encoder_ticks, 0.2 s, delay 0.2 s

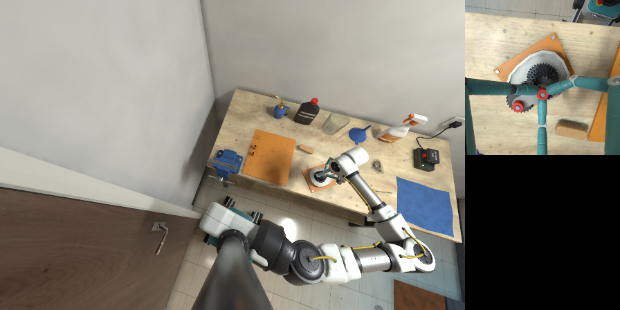R joints 70 64 -83 116 77 -84 -23, 503 -321 84, 0 0 -100, 26 97 0, 13, tips 0 -13 167, 12 7 167, -11 6 167. Torso joints 496. Base. Camera 25 16 1096, 32 17 -93, 46 -89 -1
2845,2776,1103,3369,2921,1092,1790,13,0,-13,167,12,7,167,-11,6,167,496,0,0,2048

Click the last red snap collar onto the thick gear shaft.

2847,2776,1105,3371,2924,1088,1791,18,0,-16,167,13,7,167,-14,7,167,496,0,0,2048
